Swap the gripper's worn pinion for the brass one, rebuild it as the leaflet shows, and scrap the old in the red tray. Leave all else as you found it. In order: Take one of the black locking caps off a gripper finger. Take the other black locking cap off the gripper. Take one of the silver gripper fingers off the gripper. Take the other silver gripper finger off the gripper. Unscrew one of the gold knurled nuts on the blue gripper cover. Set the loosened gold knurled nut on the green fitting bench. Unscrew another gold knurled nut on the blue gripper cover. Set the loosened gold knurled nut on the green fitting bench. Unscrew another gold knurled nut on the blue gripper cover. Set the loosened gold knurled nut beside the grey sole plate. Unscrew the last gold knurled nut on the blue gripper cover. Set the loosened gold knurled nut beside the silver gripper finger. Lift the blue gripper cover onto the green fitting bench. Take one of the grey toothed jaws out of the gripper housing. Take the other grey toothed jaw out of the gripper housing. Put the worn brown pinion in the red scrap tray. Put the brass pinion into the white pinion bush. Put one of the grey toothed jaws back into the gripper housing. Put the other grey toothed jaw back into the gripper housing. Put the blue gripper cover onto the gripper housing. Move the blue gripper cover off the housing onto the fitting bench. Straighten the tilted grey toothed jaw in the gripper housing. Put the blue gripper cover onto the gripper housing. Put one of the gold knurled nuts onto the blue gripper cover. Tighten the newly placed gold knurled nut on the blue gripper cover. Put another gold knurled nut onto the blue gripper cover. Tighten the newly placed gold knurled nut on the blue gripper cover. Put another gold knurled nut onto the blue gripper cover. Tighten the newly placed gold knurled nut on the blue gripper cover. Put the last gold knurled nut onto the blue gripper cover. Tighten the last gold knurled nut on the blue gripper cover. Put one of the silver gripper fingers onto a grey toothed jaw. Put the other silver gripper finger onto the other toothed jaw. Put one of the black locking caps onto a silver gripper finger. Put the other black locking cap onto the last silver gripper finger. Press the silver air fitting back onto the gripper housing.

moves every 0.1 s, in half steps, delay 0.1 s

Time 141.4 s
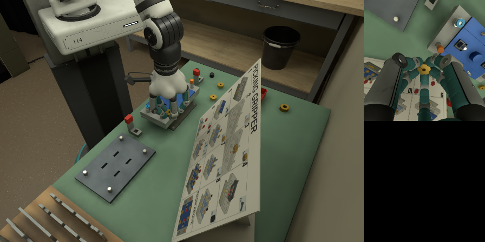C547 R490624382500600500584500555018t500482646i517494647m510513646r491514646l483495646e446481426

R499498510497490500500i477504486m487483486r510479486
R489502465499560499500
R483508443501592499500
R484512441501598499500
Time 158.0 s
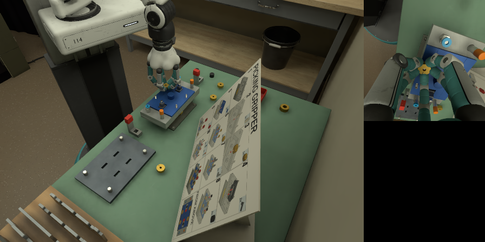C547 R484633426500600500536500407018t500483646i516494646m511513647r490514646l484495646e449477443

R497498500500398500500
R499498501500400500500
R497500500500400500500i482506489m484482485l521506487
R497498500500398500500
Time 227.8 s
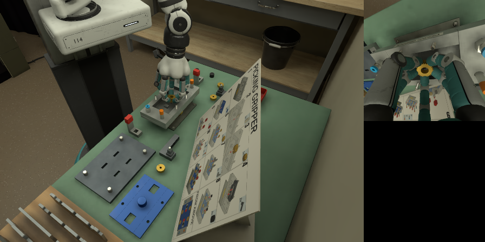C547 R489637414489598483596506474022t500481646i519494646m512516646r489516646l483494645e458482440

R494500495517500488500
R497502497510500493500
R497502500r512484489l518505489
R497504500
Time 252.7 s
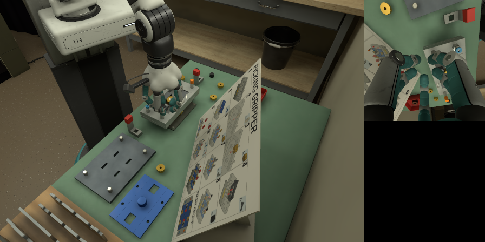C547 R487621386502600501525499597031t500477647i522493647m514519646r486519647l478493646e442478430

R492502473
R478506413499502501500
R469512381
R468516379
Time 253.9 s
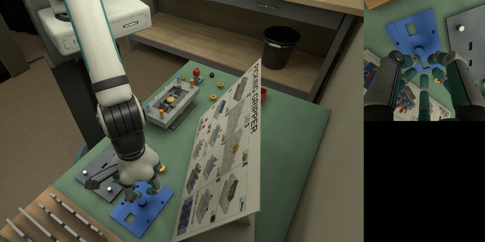C547 R473638329500600501526499597031t500477647i522493647m514519646r486519647l478493646e443502396

R495506485
hold
hold
hold
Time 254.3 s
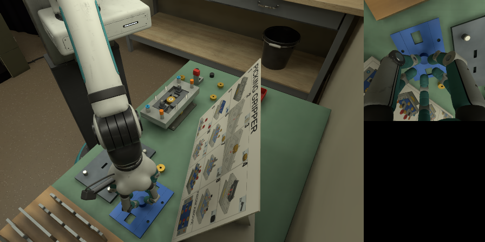C547 R472639326500600500526499597031t500477647i522493647m514519646r486519647l478493646e442505393

hold
hold
R500498503
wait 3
R499504501
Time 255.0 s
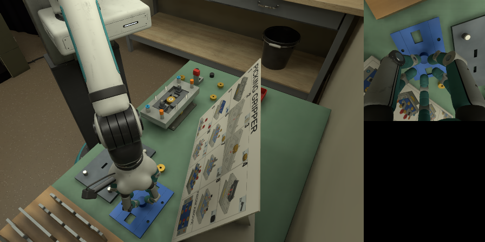C547 R472639326500600500526500597031t500477647i522493647m514519646r486519647l478493646e442505393

R499512501
R499530499500502500500
R499544499
R499540501
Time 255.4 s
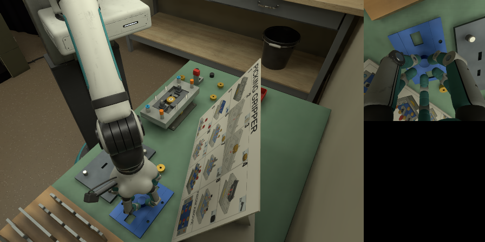C547 R473644326500600500527500596031t500477647i522493647m514519646r486519647l478493646e443508392

R499524501t500502500i498501500m499499500r501499500l501500500
R499508501t500505500i495502500m497496500r503496500l505501500
Rt500505500
Rt500505500i495502500m497496500r503496500l505501500
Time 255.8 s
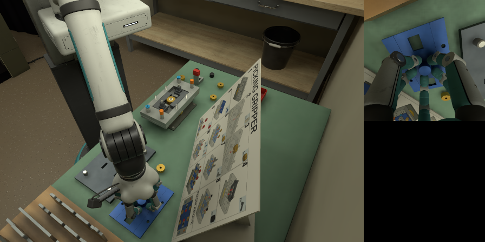C547 R473649326500600500527500596026t500480647i520493647m512517647r487517647l479494647e444511389

R499500501t500505500i495502500m497496500r503496500l505501500
Rt500501500i499500500m500499500r503496500l505502500
Rt500502499i497501499m499498499r502498499l502501499
Rt500508496i489503494m494491494r507491494l509503494
Rt500514492i481506488m488484489r511485489l517506489
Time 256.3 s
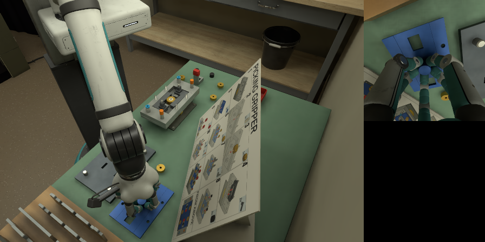C547 R473649326500600500527500596021t500482647i518494648m511516647r489515648l483494648e444511389

Rt500517490i476508485m486480485r514481485l521507486
Ri477507485
Rm487481486
Ri478507486
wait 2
R499484501
R499468507
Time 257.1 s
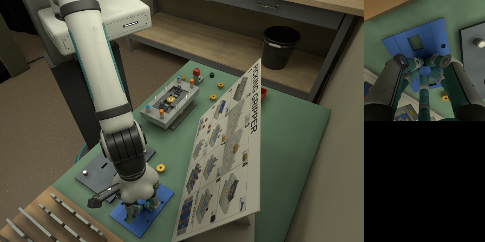C547 R473649326500600500527500596018t500484646i516495646m510514646r490513646l485495646e444512389

R504454525
R507444551
R514432576
R515432583
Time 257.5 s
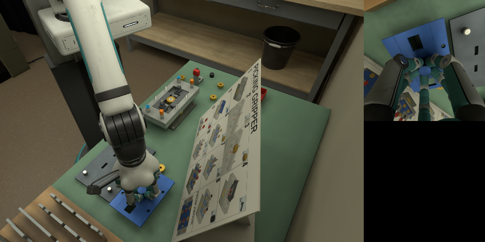C547 R474640332500600500527500596018t500484646i516495646m510514646r490513646l485495646e443503395

R507466542
R497508486
R487544435
R482556423
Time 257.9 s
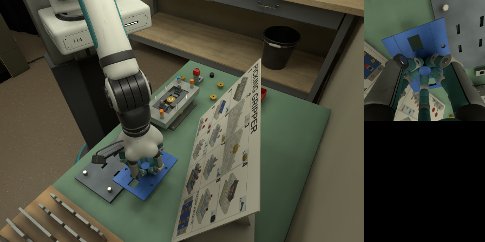C547 R475634340500600500527500596018t500484646i516495646m510514646r490513646l485495646e443496402

R491516480
R507462551
R516432591
R519432606
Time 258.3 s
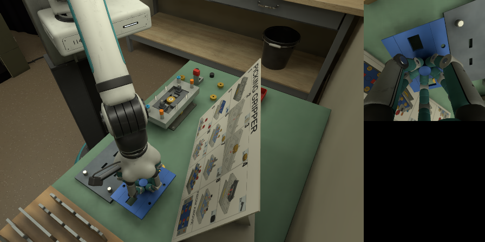C547 R474637336501600500527499596018t500484646i516495646m510514646r490513646l485495646e443499398

R520436607
R520442607
R520452613
R521462615
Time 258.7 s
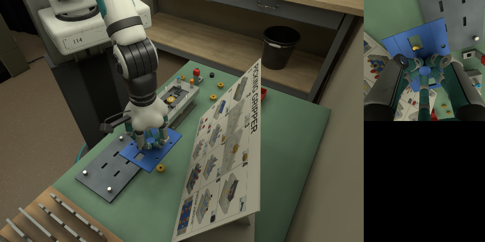C547 R478625357500600499527501596018t500484646i516495646m510514646r490513646l485495646e442484416

R519476603i478508486l519506488
R515488586
R510498562
R507502551
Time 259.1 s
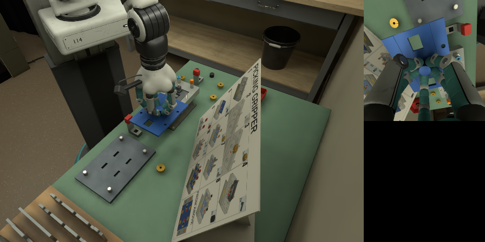C547 R483618382500600499527501596018t500484646i516495646m510514646r490513646l485495646e440477430

R512506572
R517512601
R517516604500498500500
R513520589
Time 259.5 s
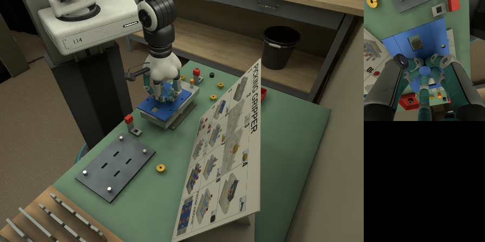C547 R486620395500600500527500596018t500484646i516495646m510514646r490513646l485495646e440475437

R509518561
R505512535
R500504514
hold
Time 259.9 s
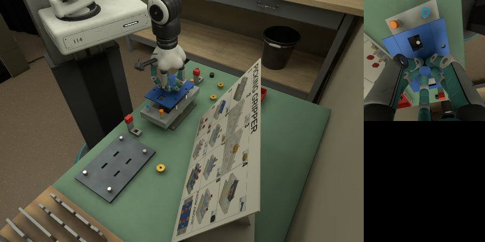C547 R489625413500600499526501597018t500484646i516495646m510514646r490513646l485495646e444475441

R496498502
hold
R499496501
hold
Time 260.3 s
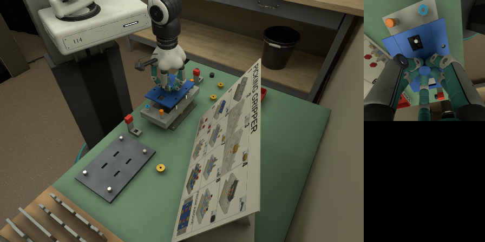C547 R489625414500600500526500597018t500484646i516495646m510514646r490513646l485495646e444475441

R497502500
R497512500
R499518499500498500500m488480486r515483486
R499518499
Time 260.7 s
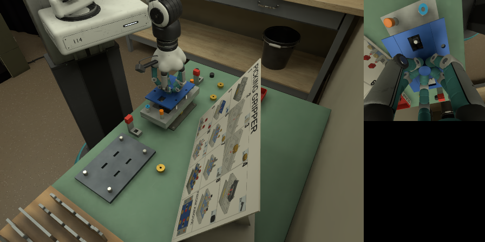C547 R489626414500600500526500597018t500484646i516495646m510514646r490513646l485495646e445476440

R497514500
R497510500
R497508500
R497508500
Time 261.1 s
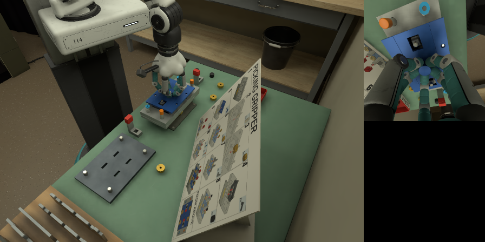C547 R489631414500600500525500597018t500484646i517495646m510514646r490514646l485495646e448478438

R497504500
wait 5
R496498502
hold
hold
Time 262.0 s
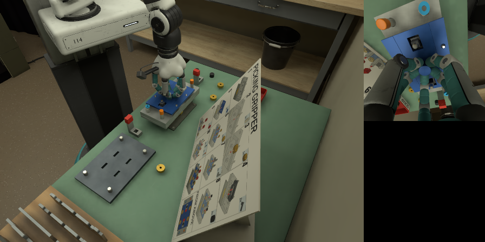C547 R489632414500600500525500597018t500484646i517495646m510514646r490514646l485495646e450478437

R497502500
R497506500
R497508500
R497508500t501512494i483507490m490485490r511486490l514504492
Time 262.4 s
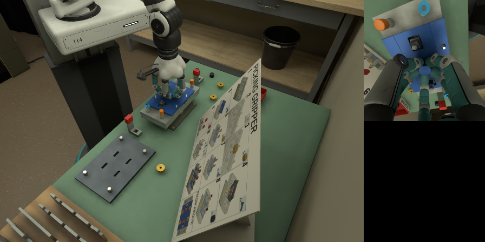C547 R489633414500600500525500597018t500484646i517495646m510514646r490513646l485495646e450479437

Rt500504498i494502497m497495497r504495497l505502497
Rt500499500i501500500m501500500r500501500l499500500
hold
Rt500499500i501500500m501500500r500501500
Rm500501500r500501500l500500499
Rt500497500i503499500m502502500r498502500l497499500
Rt500495500i505498500m503504500r497504500l495498500
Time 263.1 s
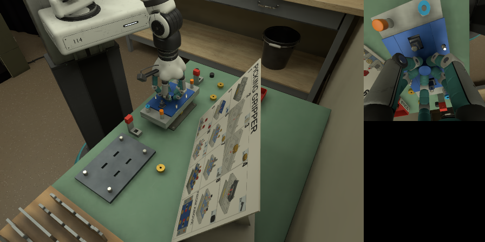C547 R489634413500600500525500597022t500481647i519494647m512516647r489515647l483494646e451480436

Rt500494499m503504499r497505499l495498500
Rt500494500i505498500m503504500r497505500
Rm501502500r499502500l499500501
Rt500500501m500500501
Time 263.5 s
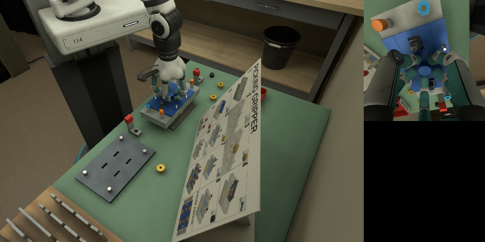C547 R489634414500600500525500597033t500475646i523493646m515520646r486520646l478492646e451480436

Rt500504498i494502497m496495497r504495497l506502497
Rt500511495i484505493m491488493r509488493l514505493
Rt500516492i477507488m487482488r513482488l520507488
Rt500512494m490486491r510486491
R497486500t500507497i486505492m492489493r508489493l513505492
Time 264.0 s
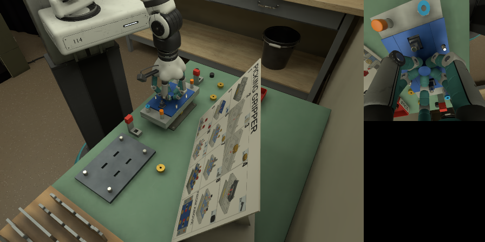C547 R489634414500600500525500597020t500481644i517494644m511515644r490514643l484494644e451480436

R497470503500502500500t500504498i491503495m495493496r505493496l508503495
R502450518500508500500t500501500i497501499m498498499r502498499l503501499
R504440534500512500500t500500499i500500499m500500499r500500499l499500500
R504458539500514500500i500501500m500500499r500500499l500500499
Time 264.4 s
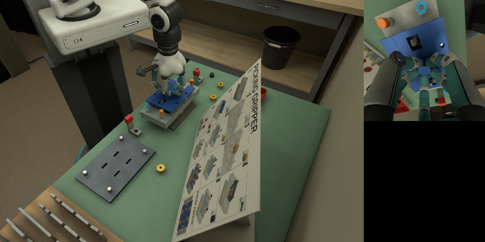C547 R490629415500600500528500596019t500482644i517493644m510514644r490514644l484494644e447477440

R506486544503516500500t500501499i499501499l501500499
R512504575503528500500
R518516613501542501500t500511496l501500500
R523530634503546500500t500527491
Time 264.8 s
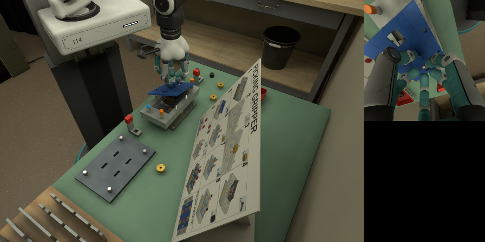C547 R492622422501600499539500592029t500467648i517494644m510514643r490514643l483494643e442473447

R525534622501544499500t500505499i503499502m502502502r498502502l497499502
R517538599501540499500t500496502i504499502m503504503r497504503l495499502
R511538579503532500500t500493504i505499502m503504503r496505503l495499502
R507530554504522498500t500494503i504499502m502504502r497504502l496499502
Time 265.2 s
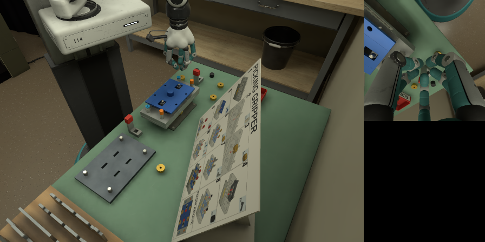C547 R496629449500600498567501574019t500483643i518494644m511515644r489515643l483494644e451476456

R507520534503514497500l497499501
R501510517m501502501l498499501
Rt500499500i501500500
hold
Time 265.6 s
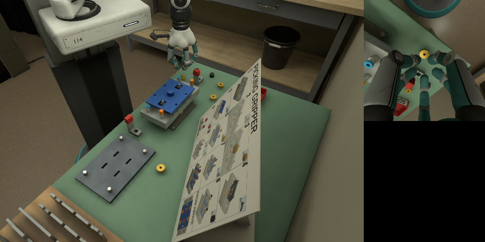C547 R498635460500600499577500563031t500477647i522493646m514519646r486519646l478493646e457479460

Ri501500500
R499502499
R499514499
R499524499
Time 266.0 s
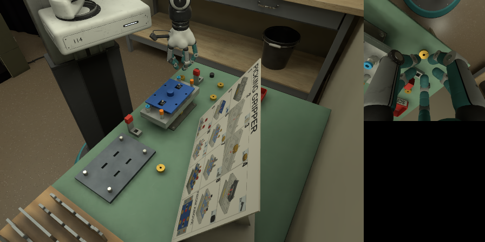C547 R498635460500600500577500564032t500476646i523493646m514520647r486519646l477492646e457479460

hold
hold
R496516499
R496538499
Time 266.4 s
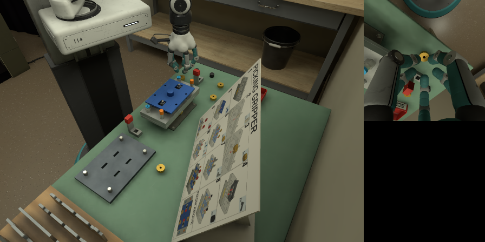C547 R498638460500600500577500564032t500476646i523493646m514520647r486519646l477492646e460481460

R499546499
R500540497
R499530499
R497518500500500500500t500501500i499500500m499498500r500500501l501501500
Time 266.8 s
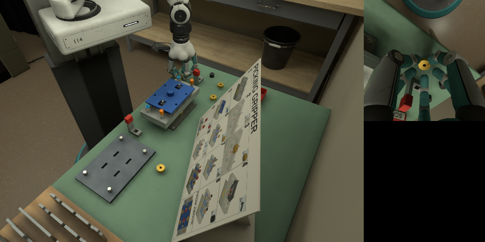C547 R498648460500600500577500564032t500476646i523493646m514520647r486519646l477492646e469487459

R497508500t500505500i496501500m497496500r502497501l504502500
hold
Rt500505500i496501500m497495500r503496500l505501500
Rt500505500i495502500m497495500r503495500l505501500
